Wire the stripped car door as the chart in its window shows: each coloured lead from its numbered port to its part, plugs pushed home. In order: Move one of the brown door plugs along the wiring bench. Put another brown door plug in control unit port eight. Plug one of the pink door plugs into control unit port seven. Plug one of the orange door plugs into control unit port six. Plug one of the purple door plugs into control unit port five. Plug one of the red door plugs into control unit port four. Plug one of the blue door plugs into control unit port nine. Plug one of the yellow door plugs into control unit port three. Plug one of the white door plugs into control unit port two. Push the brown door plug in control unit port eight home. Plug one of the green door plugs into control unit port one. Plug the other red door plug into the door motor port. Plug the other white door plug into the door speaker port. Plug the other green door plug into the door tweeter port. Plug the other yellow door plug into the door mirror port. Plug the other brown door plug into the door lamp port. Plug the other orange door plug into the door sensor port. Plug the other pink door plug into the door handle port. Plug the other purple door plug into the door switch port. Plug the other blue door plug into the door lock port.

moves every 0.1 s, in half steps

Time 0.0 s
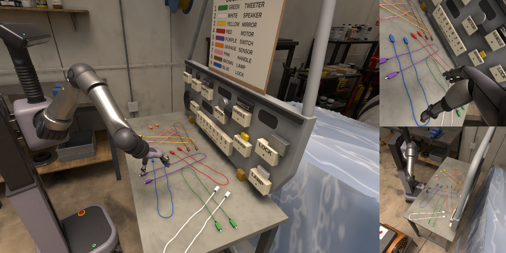C529 R469631400500600500576500565081t513490603i518589604m503590605r489590602e406550425

R498498501
R498494501
R498482501e502484499
R499462502e502466499
R499444502e500450500
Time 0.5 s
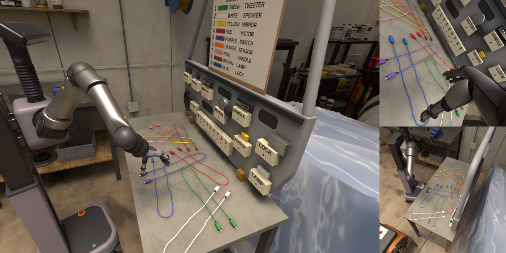C529 R469628400500600500576500565081t513490603i518589604m503590605r489590602e406547425

R499434502e499444502
R498436501e498444501
R498440501e500446500
R498446501e501448498
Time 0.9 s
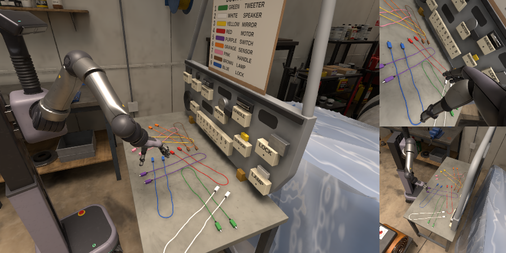C529 R469618400500600500576500565081t513490603i518589604m503590605r489590602e405538426

R499446502e502448499
R499448502e501448498
R499458502e505450495
R499474502
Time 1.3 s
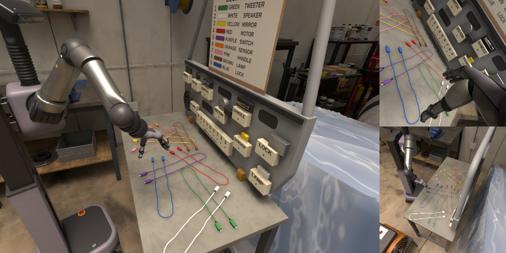C529 R469610400500600500576500565081t513490603i518589604m503590605r489590602e406529425

hold
hold
hold
R498496501
hold
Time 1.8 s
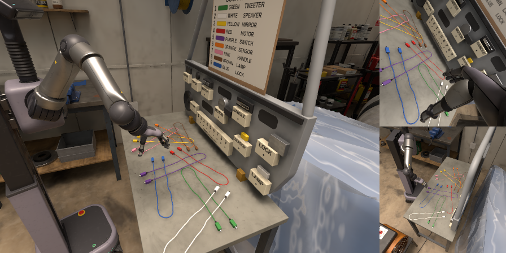C529 R469608400500600500576500565081t513490603i518589604m503590605r489590602e406527425

hold
Rm500499500
Ri498500500m500487500r500493501
Ri497500500m500460488r500468497
Ri496500500m501454471r501447475
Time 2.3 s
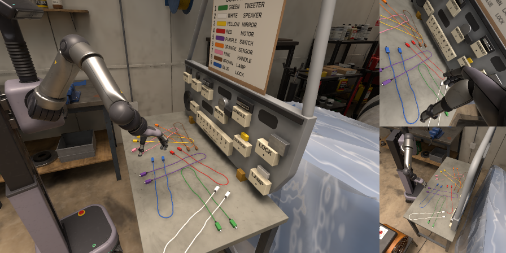C529 R469608400500600500576500565073t513490603i515589604m503561600r490567602e406527425

Ri497500500m502465461r502456458
Rm502485470r501478462
hold
Rm500499495r501499494
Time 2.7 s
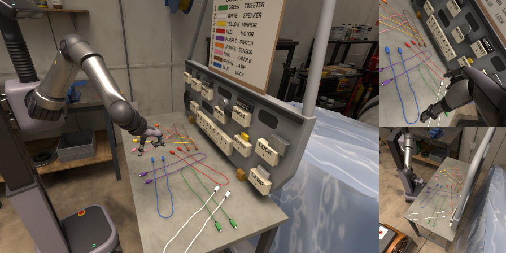C529 R469608400500600500576500565061t513489603i513589604m505537564r491533560e406527425

Rm500500498r501500495
B503502503
B514506511
B528513522
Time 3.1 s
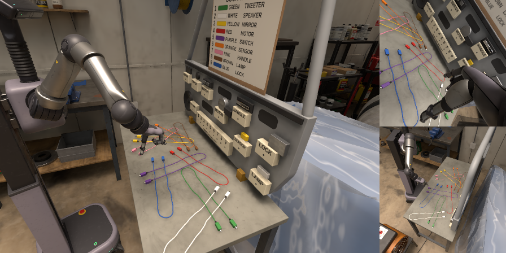C529 R471608404500600501575499566061t513489603i513589604m505537562r492534556e407527428

B541520532
B549525539
B552527541
B549526539
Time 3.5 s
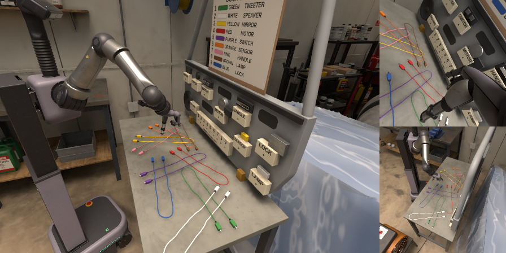C529 R484608444500600500567500574061t513489603i513589604m505537562r492534556e416527457

B541521533
B530515525
B516508513
hold
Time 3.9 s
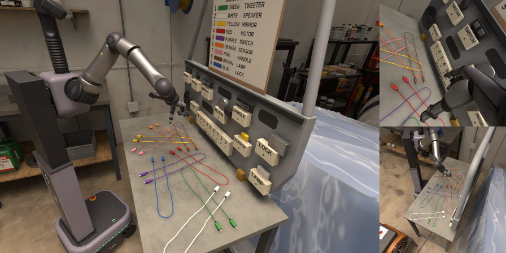C529 R488608465500600499563501578061t513489603i513589604m505537562r492534556e421527477

hold
hold
hold
hold
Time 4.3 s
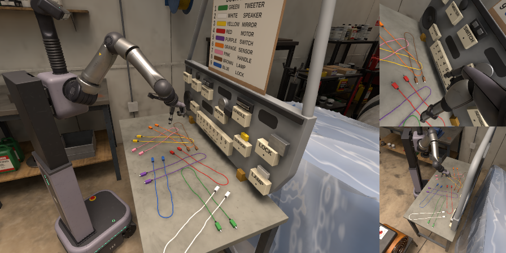C529 R488608464500600500563500578061t513489603i513589604m505537562r492534556e421527477

hold
hold
hold
hold
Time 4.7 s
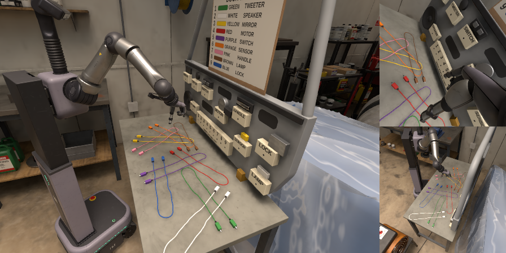C529 R488608464500600500563500578061t513489603i513589604m505537562r492534556e421527477

hold
R504508509500504500500t500502500i500499500
R512522515499508498500t500508501i499492501
R524544529497514497500t500511497i499487494
R534560543497520497500t500513491i500485488
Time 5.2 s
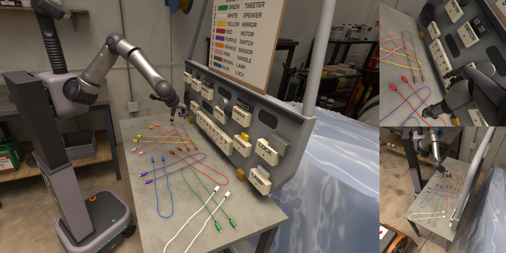C529 R490611466501600500566500575049t513497604i512580604m505537562r492534556e422528478

R543574553495524495500t500513487i501489487
R548582556495526495500t500511490i501490493
R551588559495528495500t501511494i501490497
R554592562495530495500t501510498i500495500e540554527
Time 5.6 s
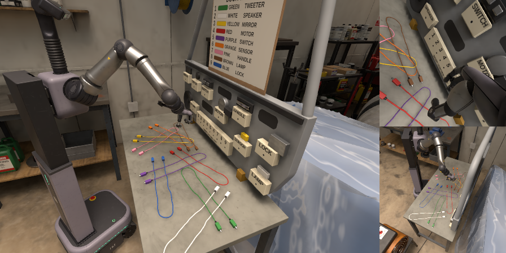C529 R498625475502600496576501565025t513512591i514564592m505537562r492534556e428535483

R554594564495532495500t500505499i500495500
R554592562494532493500i500497500
R551588561494530493500
R548586558495528495500t500501500
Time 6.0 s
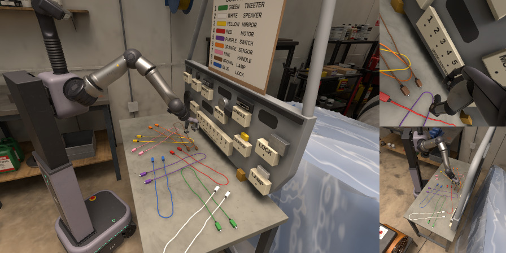C529 R507641485504600492586501551018t513518590i514560592m505537562r492534556e435546489

R543588553495526495500t500499500i500499500
R536588542497522497500t501502499i501496499m500500499r500500499
R525584531497514497500t501502500i500499500m500499500r499500500
R515576517499508498500t500503499i500497499m500500499r500500499
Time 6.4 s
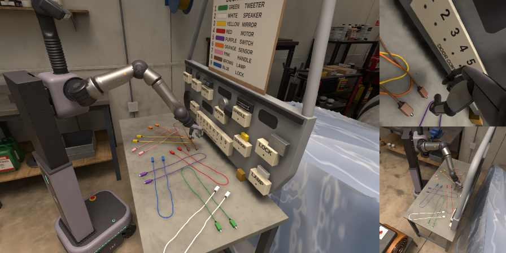C529 R514656492504599489592501539015t514519590i514557591m505536562r492534555e439559494

R506558507t500501500i500502500m500500501r500500501
R501542502
Rt500499501
R498508501
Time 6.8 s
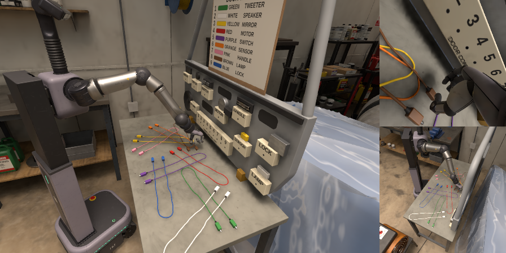C529 R515664493504599489593500538015t514520590i514559591m505536563r492533556e441567495

hold
Rr500500499
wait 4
R496496501
hold
hold
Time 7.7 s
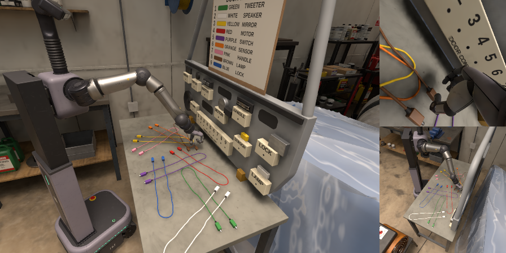C529 R515664493504599489593500538015t514520591i514559591m505536563r492534555e441567495

hold
R497510495499500498500
R498524492499500496500
R497532490
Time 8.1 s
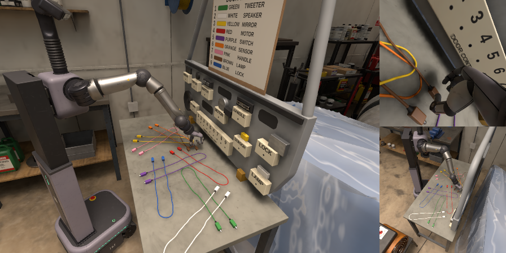C529 R515667492505599489593499538015t514520591i514559591m505536563r492534555e441568496

R498530494
R497524497
R498516499
R498508499
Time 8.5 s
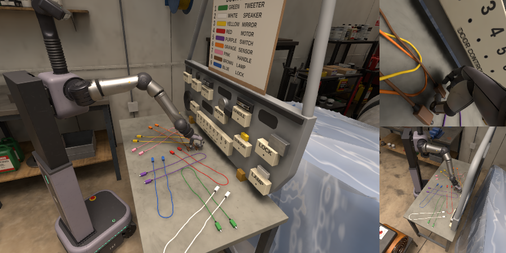C529 R515671492506599489593499538015t514520591i514559591m505536563r492534555e442573496

hold
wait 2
Rt500505500i500496501
hold
Ri500495500
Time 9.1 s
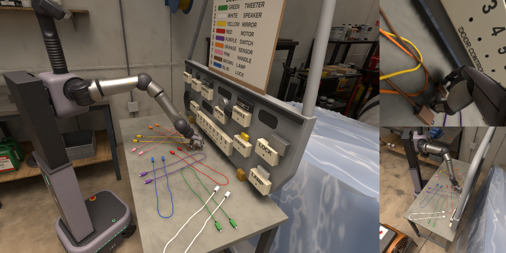C529 R515671492506599489593499538011t514523591i514556592m505536563r492534555e442573496

Rt501502500i501495500
Ri501495500
Rt500502500i500495500
Rt500503500i500495500
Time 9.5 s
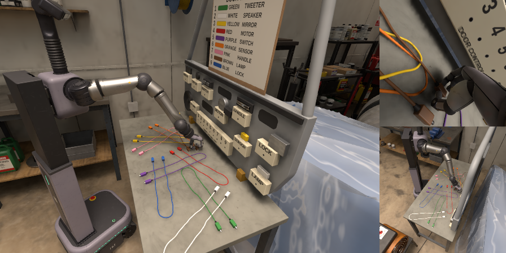C529 R515671492506599489593499538006t515525591i515551592m505536563r492534555e442573496

Rt500501500
Rt501507496i502492495m500500498r500500499
Rt502516491i504485489m500500497r500500498
Rt503522486i505480484r500500497
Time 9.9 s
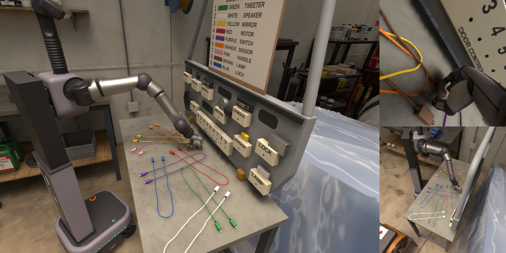C529 R515671492506599489593499538004t515526590i515548592m505537561r492534554e442573496

Rm500500497
R498492501t503523485i505479484r500500498
R498484501m500500497r500500498
R498470499r500500498
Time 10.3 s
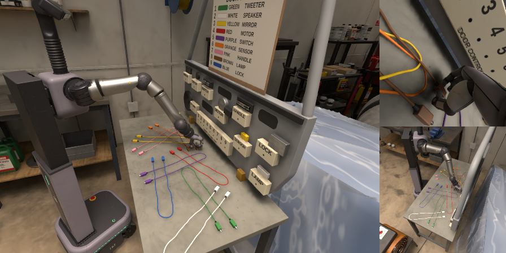C529 R515671492506599489593499538003t515527591i515549592m505537558r492534551e442573496

R498454499
R498448501i505478483m500500497r500500498
R496454501
R496468501
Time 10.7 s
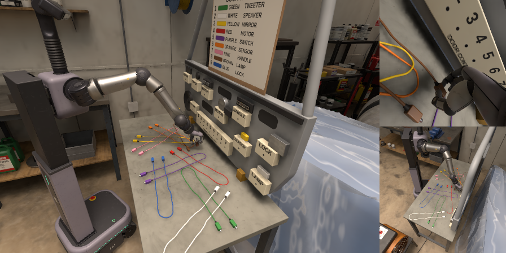C529 R515663492506599489593499538003t516527591i515549592m505537555r492534549e441566495

Rm500501498r500501499
hold
R498496499
Rr500501499
hold
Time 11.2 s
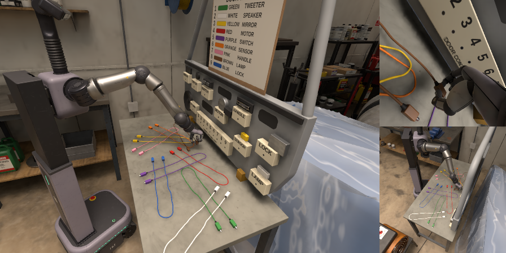C529 R515661491506599489593499538004t516527591i515549592m505538553r492535547e441564495

R496496501
R487484499
R476468502500496500500
R460454515500486500500e474456526
R447448535498476501500e467448531
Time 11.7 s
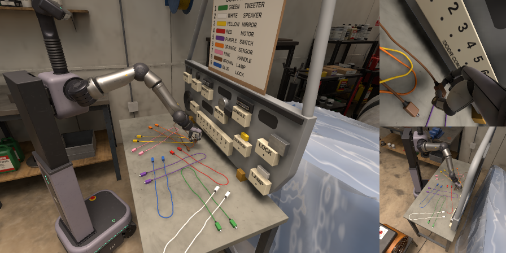C529 R512658492506599489592499540004t516527591i515549592m505538553r492535547e439560496

R444458554498468499500
R448470570498462499500
R451480579498458499500
R454484583498456501500
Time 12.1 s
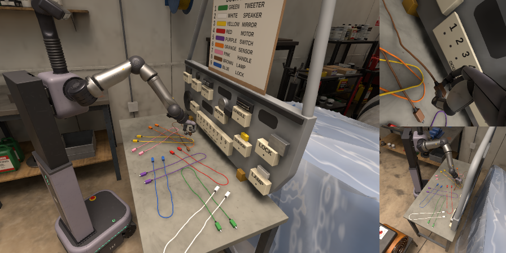C529 R503652502509599489582499558004t516527591i515549592m505538553r492535547e433554503

R454484583498456501500
R453486581498456499500
R453486581499456498500
R454486583499456498500
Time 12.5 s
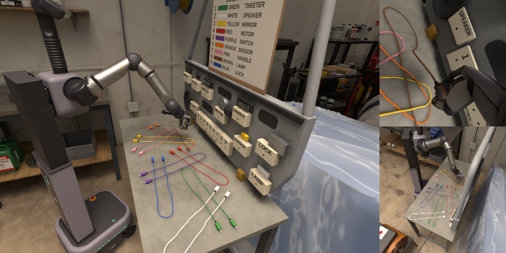C529 R496650516512599490564499577004t516527591i515549592m505538553r492535547e429551507

R454484583499456498500
R451486581498456499500
R450488584498454499500
R449490588499454498500
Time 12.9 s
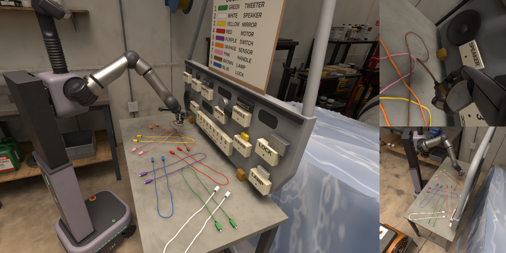C529 R489648530516599493543500590004t516527591i515549592m505538553r492535547e425549511

R449496590499452498500
R450504592499452498500
R451512587499452498500
R452518585499454498500
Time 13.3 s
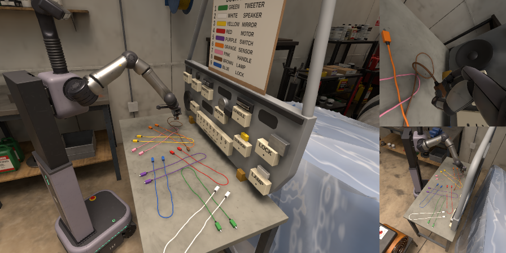C529 R481648545518598497516500599004t516527591i515549592m505538553r492535547e421551516

R453520581501456498500
R453520581501456498500
R453520581501456498500
R453518581499456498500
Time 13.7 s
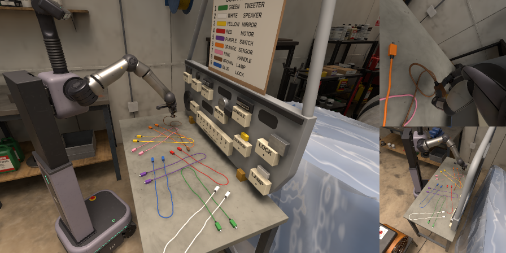C529 R474652559519598502490500600004t516527591i515549592m505538553r492535547e420556520

R453520581499456498500
R453520581499458498500
R453520581501458498500
R455520580501458498500
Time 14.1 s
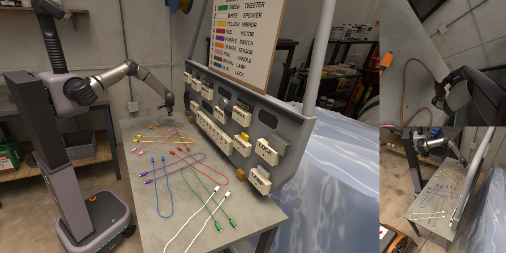C529 R466655573519598507466500594004t516527591i515549592m505538553r492535547e418564525

R456526576501458498500
R460534568501462498500
R468548552501472498500
R480558534502482499500
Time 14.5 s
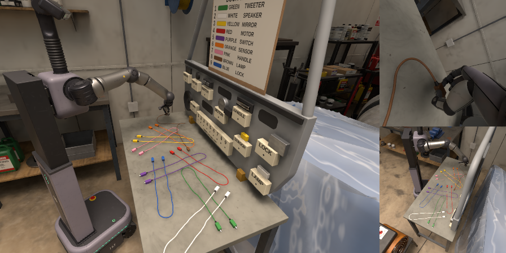C529 R460661585518598511446501584004t516527591i515549592m505538553r492535547e417575528

R490556515
R495548505502496499500t501523485i505478482r499501499
R498534501
R498522501
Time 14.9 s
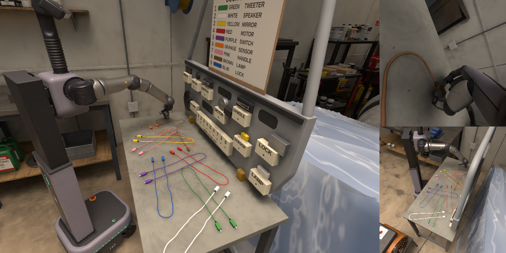C529 R459670587518598512442500582004t515527591i515549592m505538553r491536547e419584527

hold
R498504499
R498500499
hold
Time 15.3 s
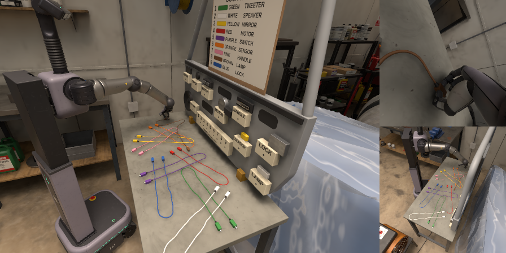C529 R459671587518598513443500582004t514527591i515549593m505538553r491536546e419586527

hold
hold
hold
hold
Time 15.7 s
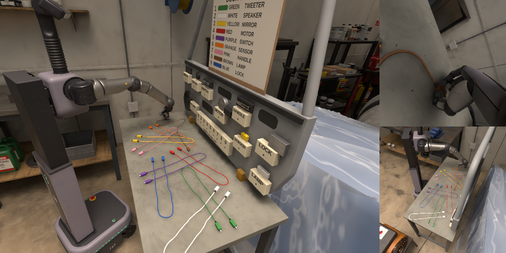C529 R459671587518598513443500582004t514527591i515549593m505538553r491536546e419586527

hold
hold
hold
hold
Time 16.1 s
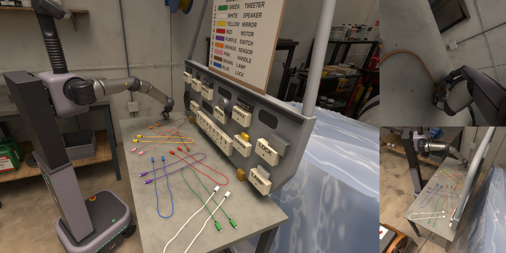C529 R459671587518598513443500582004t514527591i515549593m505538553r491536546e419586527

hold
hold
hold
hold
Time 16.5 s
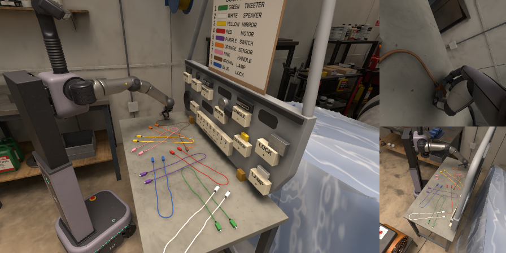C529 R459671587518598513443500582004t514527591i515549593m505538553r491536546e419586527

hold
hold
hold
hold
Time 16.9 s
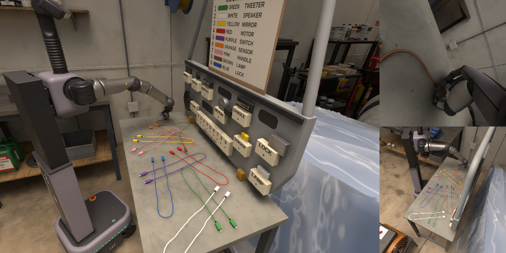C529 R459671587518598513443500582004t514527591i515549593m505538553r491536546e419586527

hold
Rt502516491i503484489
Rt501504498i501496498
Rt500499500i500501500
